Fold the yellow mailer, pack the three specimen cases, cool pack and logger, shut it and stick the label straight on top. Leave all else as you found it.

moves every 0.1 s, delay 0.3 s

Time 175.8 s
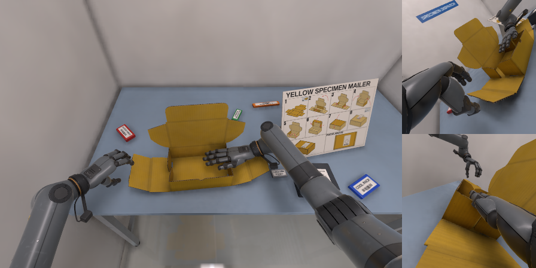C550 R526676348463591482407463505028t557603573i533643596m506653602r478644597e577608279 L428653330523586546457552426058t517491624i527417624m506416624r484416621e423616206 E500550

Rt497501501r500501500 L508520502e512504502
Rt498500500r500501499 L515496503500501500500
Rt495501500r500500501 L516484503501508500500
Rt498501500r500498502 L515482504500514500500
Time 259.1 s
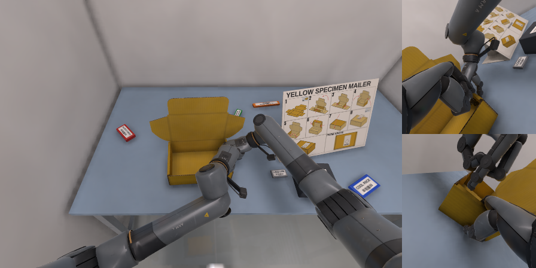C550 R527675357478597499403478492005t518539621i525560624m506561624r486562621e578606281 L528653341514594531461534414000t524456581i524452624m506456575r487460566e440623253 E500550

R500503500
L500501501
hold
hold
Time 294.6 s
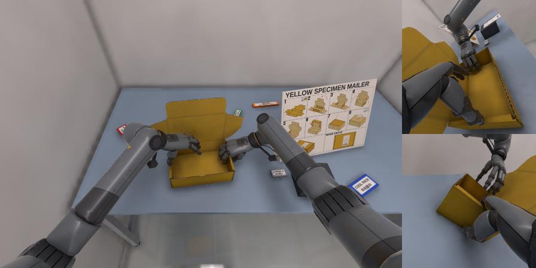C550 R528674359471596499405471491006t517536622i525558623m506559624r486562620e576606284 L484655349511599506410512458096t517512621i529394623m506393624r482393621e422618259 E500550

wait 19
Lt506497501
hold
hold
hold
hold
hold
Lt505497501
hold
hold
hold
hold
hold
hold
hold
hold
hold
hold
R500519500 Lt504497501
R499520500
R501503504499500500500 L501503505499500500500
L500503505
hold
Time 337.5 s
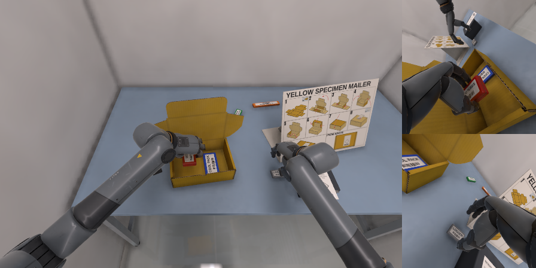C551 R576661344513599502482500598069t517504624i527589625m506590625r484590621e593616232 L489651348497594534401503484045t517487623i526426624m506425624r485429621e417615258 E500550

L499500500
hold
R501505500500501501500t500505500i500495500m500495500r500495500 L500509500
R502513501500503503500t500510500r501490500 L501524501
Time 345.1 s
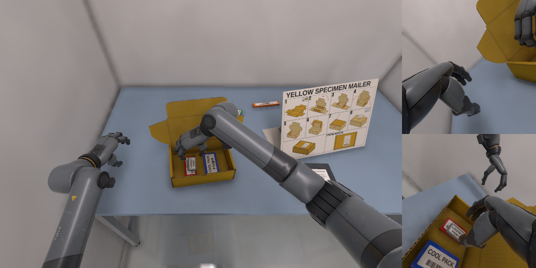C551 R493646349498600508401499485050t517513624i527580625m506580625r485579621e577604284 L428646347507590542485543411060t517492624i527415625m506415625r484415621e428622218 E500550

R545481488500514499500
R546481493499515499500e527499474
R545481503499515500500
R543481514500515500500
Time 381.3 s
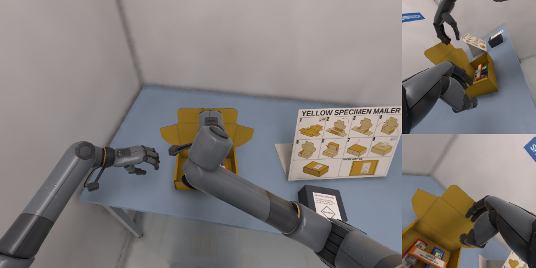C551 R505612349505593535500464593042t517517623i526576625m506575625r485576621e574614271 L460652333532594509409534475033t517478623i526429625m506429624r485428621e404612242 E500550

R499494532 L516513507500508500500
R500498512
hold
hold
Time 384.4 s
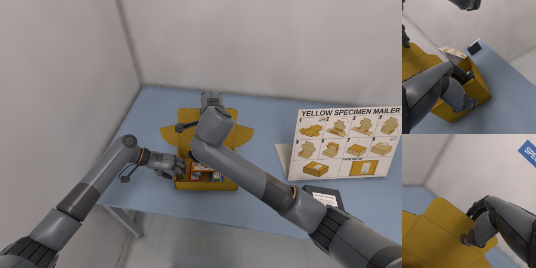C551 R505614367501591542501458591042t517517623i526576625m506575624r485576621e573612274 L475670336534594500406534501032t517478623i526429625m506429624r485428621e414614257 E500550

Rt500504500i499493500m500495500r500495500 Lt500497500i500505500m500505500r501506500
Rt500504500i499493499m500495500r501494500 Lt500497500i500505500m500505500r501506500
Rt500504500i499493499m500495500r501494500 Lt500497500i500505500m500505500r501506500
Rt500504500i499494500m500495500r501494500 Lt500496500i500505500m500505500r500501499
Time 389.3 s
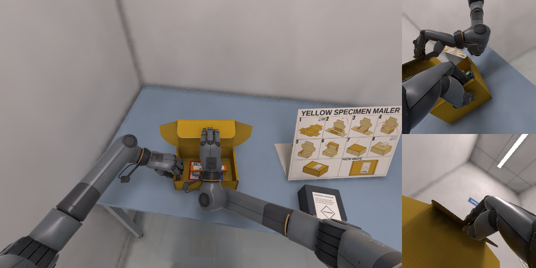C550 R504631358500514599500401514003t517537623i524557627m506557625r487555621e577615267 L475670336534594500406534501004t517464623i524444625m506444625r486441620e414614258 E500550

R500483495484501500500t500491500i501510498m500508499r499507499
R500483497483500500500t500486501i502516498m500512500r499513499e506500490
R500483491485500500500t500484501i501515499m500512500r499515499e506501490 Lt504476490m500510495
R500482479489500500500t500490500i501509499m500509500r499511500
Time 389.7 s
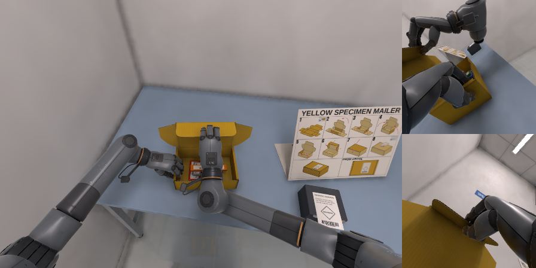C550 R504625354500537593500407537009t517535623i525559627m506560625r486558621e583616260 L475670336534594500406534501004t517464623i524444625m506444625r486442620e414614258 E500550

R509478475487497501500t500496500
R527472478480491504500
R542475487477486506500e554471479
R549485497479484508500i500499500e561456483
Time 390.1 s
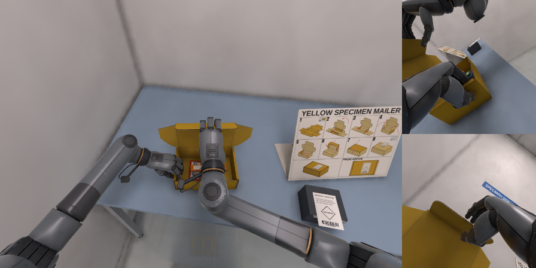C551 R504618347499556583499417556039t517519624i526575625m506573625r485574620e587616253 L475670336534594500406534501004t517464623i524444625m506444625r486442620e414614257 E500550

R552496507482485510500e559446484
R553505513484487510500e551441484
R550510517484489511500e538442490
R547513519484492512500e527447498
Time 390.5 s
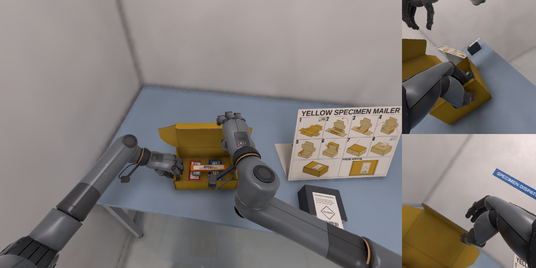C550 R525611344475579556491440580039t517519624i526575624m506575625r485575621e612599245 L475670336534594500406534501004t517465623i524444625m506444625r486442620e414614258 E500550

R539513520484500513500
R527513519484512513500
R517515518483521514500
R512517518483523514500
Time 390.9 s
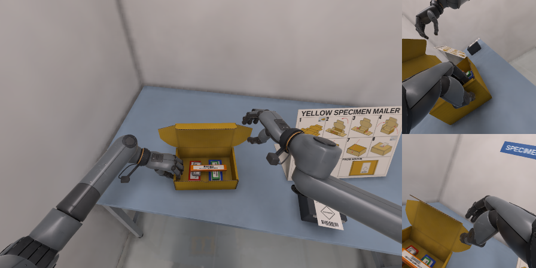C550 R542616350457583535488456589039t517519624i526574624m506575625r485575621e625577244 L475670336534594500406534501004t517465623i524444625m506444625r486442620e414614258 E500550

R512518518483523513500
R512519518483523513500
R508515514487518510500
R504507506493509505500
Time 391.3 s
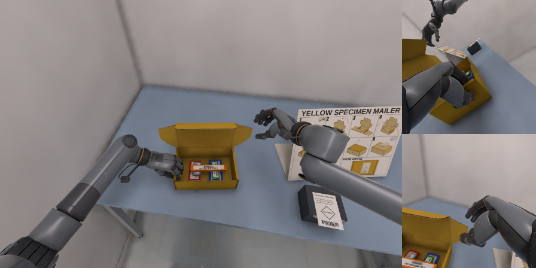C550 R550623358447581527526485595039t517519624i526574624m506575625r485575621e622582249 L475670336534594500406534501004t517464623i524444625m506444625r486442620e414614258 E500550

R501501501
hold
hold
R491511509501499499500
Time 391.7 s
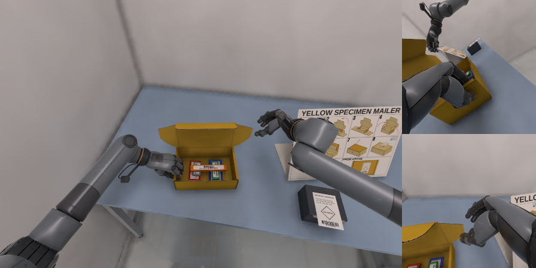C551 R552627362444579526542501591039t517519624i526574624m506575625r485575621e620585251 L475670336534594500406534501004t517464623i524444625m506444625r486442620e414614257 E500550

R483521517500498500500
R483521515e485516516
R488516508e490511509
R489515504e490512505
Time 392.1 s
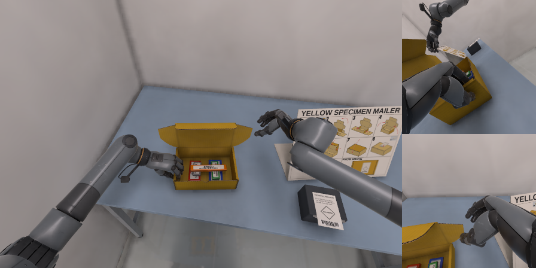C550 R548631365444579525541500591039t517519624i526574624m506575625r485575621e616590255 L475670336534594500406534501004t517464623i524444625m506444625r486442620e414614258 E500550

R490513504
R494508503
hold
hold
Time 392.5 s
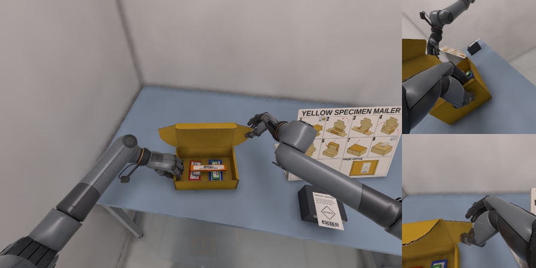C550 R544638368443579525541501591039t517519624i526574624m506575625r485575621e611595259 L475670336534594500406534501004t517464623i524444625m506444625r486442620e414614258 E500550

hold
hold
Rt500503500i500498501m500497500r500498500
Rt500506500i500496501m500495500r500496500
Ri500496500m500495500r500496500
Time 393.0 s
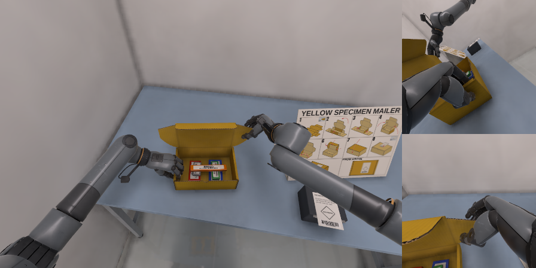C550 R543638368443579525541501591039t517519624i526574624m506574625r485575621e611595259 L475670336534594500406534501004t517464623i524444625m506444625r486442620e414614258 E500550

Rt500505500i499494500m500495500r500496500
Rt500505500i499494500m500495500r500496500
Rt500505500i499494500m500495500r500496500
Rt500504500i499493500m500495500r500496500
Rt500505500i499494500m500495500r500496500
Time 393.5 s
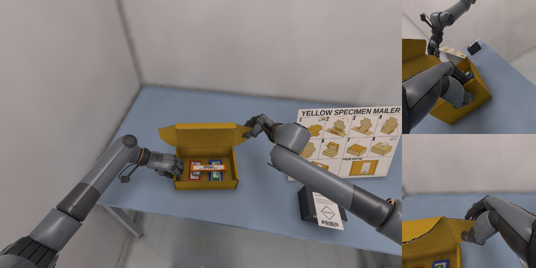C550 R543638368443579525541501591026t517526624i525569625m506568625r485570621e611595258 L475670336534594500406534501004t517464623i524444625m506444625r486442620e414614258 E500550

Rt500505500i499494500m500495500r500496500
Rt500505500i499493500m500495500r500496500
Rt500505500i499493500m500494500r500496500
Rt500505500i499493500m500500499r500496500
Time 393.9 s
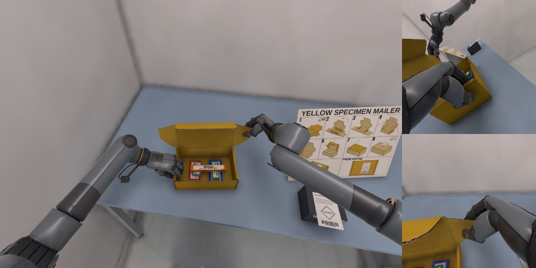C550 R543638368444579525541501591012t517532624i525560625m506561625r486564621e611595258 L475670336534594500406534501004t517464623i524444625m506444625r486442620e414614258 E500550

Rt500505499m500502499r500496500
Rt501506498i500495498m500497499
Rt502515494i499491495m500493498
Rt502520492i499488495m500492498r500497499
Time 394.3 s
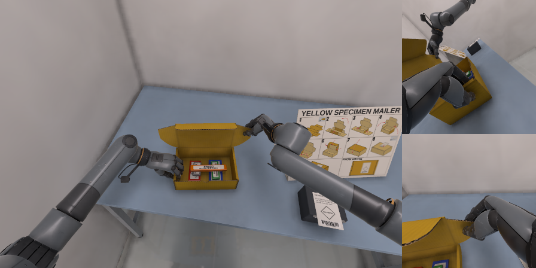C550 R543638368444579525541500591003t517536624i524553625m506559625r486560621e611595259 L475670336534594500406534501004t517464623i524444625m506444625r486442620e414614258 E500550

Rt503520492i499489495r500497499
Rt503522490i499487494m500493497r500496499
Rt504525489i499486493m500492497
Rt504526488m500492496
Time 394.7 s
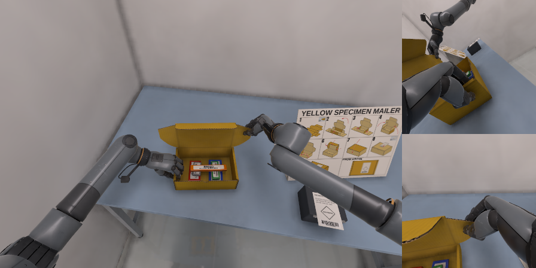C550 R543638368444579525541500591000t516538623i524551625m506557624r486559621e611595258 L475670336534594500406534501004t517464623i524444625m506444625r486442620e414614258 E500550

R500500500r500496499
Lt503477490m500511494
hold
R500500499500501500500
R500500498
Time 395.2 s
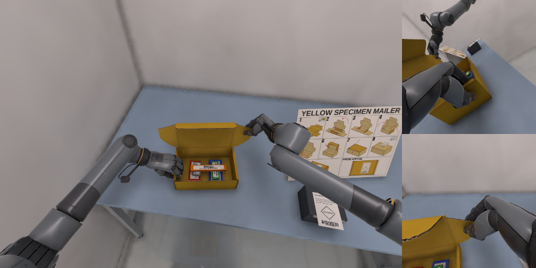C550 R543638368444579525541500591000t516539623i524551624m506557624r486558621e611595258 L475670336534594500406534501004t517465623i524444624m506444624r486442620e414614258 E500550

R500500498501502501500
R500500498
R500500497500502501500
R500501496500502501500
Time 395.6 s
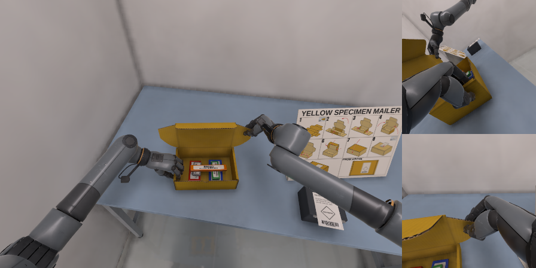C550 R543638368444579526542500591000t516539623i524551624m506557624r486558621e611596257 L475670336534594500406534501004t517465623i524444624m506444624r486442620e414614257 E500550

R498501493500505502500
R497501489501508502500
R496502488502509503500
R495502488502510504500
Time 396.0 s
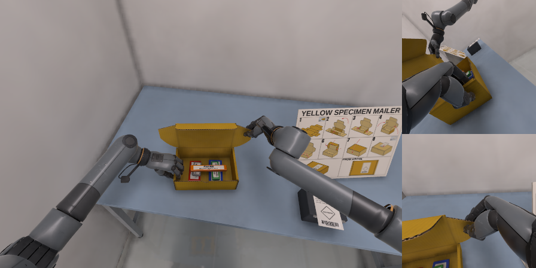C551 R543638366444578529546500589000t516539623i524551624m506557624r486558621e610598255 L475670336534594500406534501004t517465623i524444624m506444624r486442620e414614257 E500550

R492502488502512504500
R489501487502513504500e482519486
R486501487503514504500t505524489r500496498e479520487
R485502488503515504500
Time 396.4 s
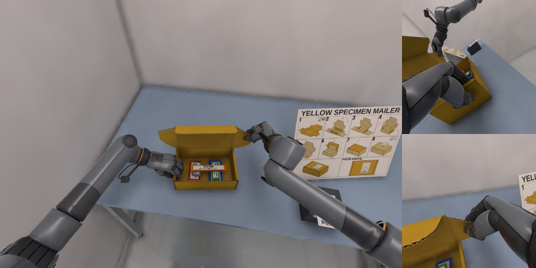C550 R542639361447575540559499581000t516539623i524551624m506556624r486558621e605605248 L475670336534594500406534501004t517465623i524444624m506444624r486442620e414614258 E500550

R482503490504516504500
R479502492504516504500i499483492r500499500
R477503494505517504500
R476502497505518503500
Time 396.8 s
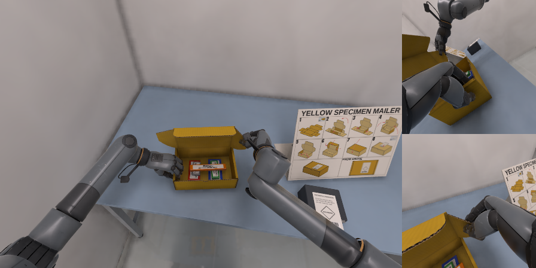C550 R537639357454570554576499565000t518539623i524553625m506555623r487555619e594614243 L475670336534594500406534501004t517465623i524444624m506445624r486443620e414614258 E500550

R475502501503518502500t503524489m500496499e459514512 Lm500508496
R478501504501516501500
R494501501499501500500
R513501497498484500500
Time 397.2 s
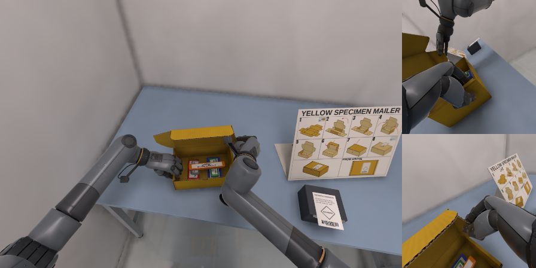C550 R528639356470564571592500539000t519539623i524554625m506553623r487555619e578622244 L474670336534594500406534500004t518466623i524445624m506446624r487444620e414614258 E500550

R526502499496475498500e552482488
R527500503494474497500e553476496
R516498504496483498500
Rt501524489m500498499 L500502500
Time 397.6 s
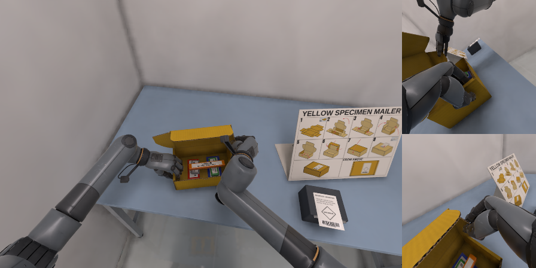C550 R533639356460567563584500554000t518539623i524554625m506553623r487555619e586619242 L475670336534594500406534500004t518465623i524444624m506445624r487444620e414614258 E500550

hold
hold
hold
hold
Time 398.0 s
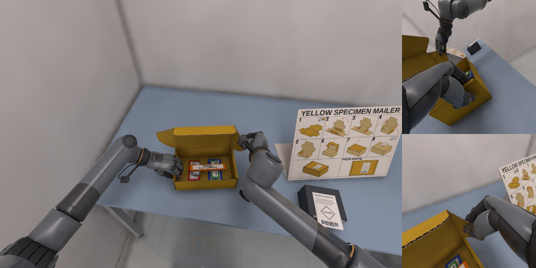C550 R537639356453570554575500566000t517539623i524553625m506554623r487555619e594615242 L475670336534594500406534501004t517465622i524444624m506444624r486443620e414614257 E500550

hold
L500501500t501480493i499513495m500507497r500502499
L501499500t501491498i500506498m500503499r500501500
Lt500501500i500499500m500499500r500499500
hold
L500500500t500501500i500498500m500498500r500498500
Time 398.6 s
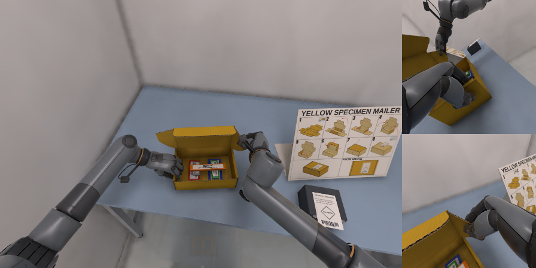C550 R537639356453570554576500566000t517539623i524553625m506554623r487555619e594615242 L475670336534594500406534501005t517465623i524444624m506444624r486443620e414614257 E500550

Lt500501500i500498500m500498500r500497500
Lt500504500i500495500m500495500r500495500
L500496500t500511500i501489500m500488500r499490501
L499478500500497500500t499516500i501486500m500485500r499490501
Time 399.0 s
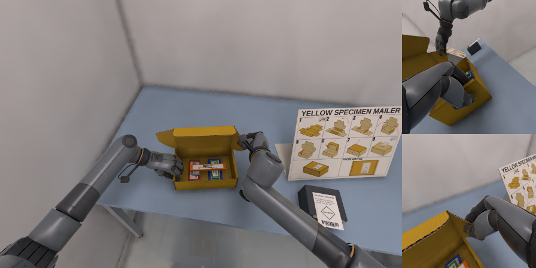C551 R537639356453570554576500566000t517539623i524553625m506554623r487555619e594615242 L475670336534594500406534501009t517468623i524442625m506442624r486441620e414614257 E500550

L497458499500495500500t499515499i501489500r499490501
Rt502520492i499485494 L495451497499495500500t500507500
L494453497497494499500t500498500r500496500
Ri499485493 L491459501491487498500t500495501
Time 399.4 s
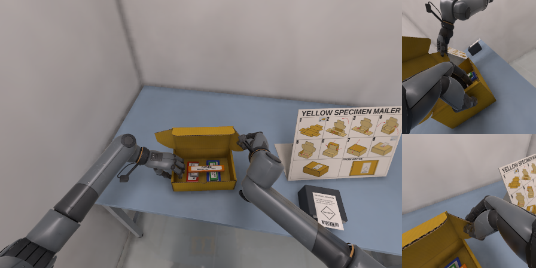C551 R536639356453570554575500566000t517539623i524553625m506554623r487556620e594615242 L475664336534594501406534498035t517481623i526430625m506429624r485431621e411613254 E500550

L488467504486480497500
L486469505484477496500
L484468505484476496500e495499489
L483468506483476496500
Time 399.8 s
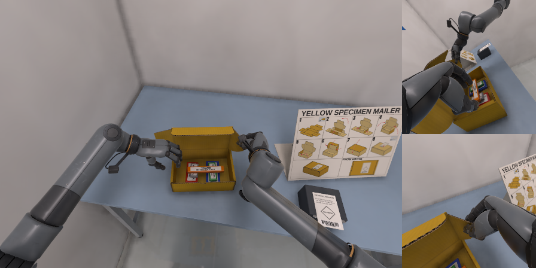C551 R536639356453570554575500566000t517539623i524552625m506554623r487556620e594615242 L471645336535594498408534480040t517482623i526426625m506426624r485426621e405611250 E500550

L484469506483476496500
L486475509485476496500
L487481511486475496500
L489490511489473495500
